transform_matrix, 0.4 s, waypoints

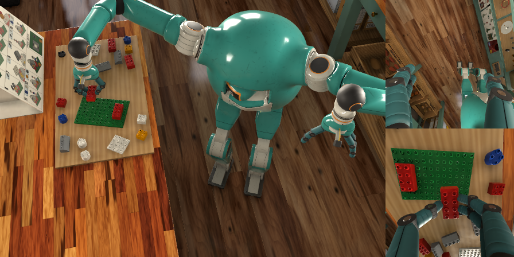R 278 -575 887, 0 -4 -100, 26 -97 3, 25, tips 0 -21 144, 12 22 146, -12 22 146. L 371 296 1033, 1 0 -100, 0 -100 0, 126, tips 0 75 145, 12 -74 147, -12 -74 147. Base. Camera 1152 112 2158, -53 -17 -83, -29 96 -1
right matrix: 0.966 0.259 0.000 0.278 0.259 -0.965 -0.036 -0.575 -0.009 0.034 -0.999 0.887; gripper: 0.025; thumb: 0.000 -0.021 0.144; index: 0.012 0.022 0.146; middle: -0.012 0.022 0.146
left matrix: 1.000 -0.001 0.006 0.371 -0.001 -1.000 0.000 0.296 0.006 0.000 -1.000 1.033; gripper: 0.126; thumb: 0.000 0.075 0.145; index: 0.012 -0.074 0.147; middle: -0.012 -0.074 0.147
base: 0.000 0.000 0.000

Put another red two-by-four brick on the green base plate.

right matrix: 0.987 0.162 0.001 0.310 0.162 -0.986 -0.030 -0.531 -0.004 0.030 -1.000 0.866; gripper: 0.011; thumb: 0.000 0.005 0.132; index: 0.012 0.001 0.138; middle: -0.012 0.001 0.138
left matrix: 1.000 0.000 0.000 0.371 0.000 -1.000 0.000 0.296 0.000 0.000 -1.000 1.032
